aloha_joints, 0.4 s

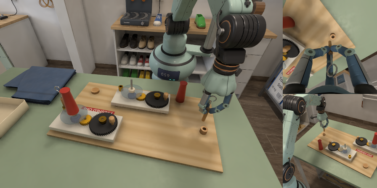R joints -20 27 81 -4 61 0, 512 192 949, 1 0 -100, 93 37 1, 5, tips 0 -8 145, 9 5 146, -12 6 146. Torso joints 212. Base. Camera 924 84 1318, -73 -22 -65, -30 95 1
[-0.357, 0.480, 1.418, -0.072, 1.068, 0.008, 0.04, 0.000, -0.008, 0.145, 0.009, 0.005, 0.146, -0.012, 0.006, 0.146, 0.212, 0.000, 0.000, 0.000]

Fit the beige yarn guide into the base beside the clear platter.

[-0.229, 0.318, 1.527, -0.046, 1.117, -0.132, 0.00, 0.000, 0.006, 0.137, -0.010, -0.005, 0.133, 0.007, -0.005, 0.133, 0.212, 0.000, 0.000, 0.000]
